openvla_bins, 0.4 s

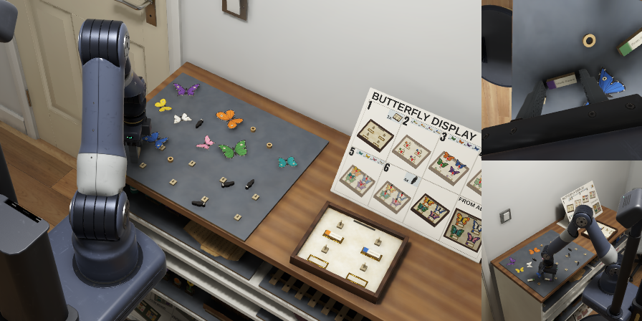R -290 -28 1981, -4 69 72, 7 -72 69, 55. Base. Camera 1443, 3 -69 -72

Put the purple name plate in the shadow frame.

128 128 128 127 128 128 92 128 128 128
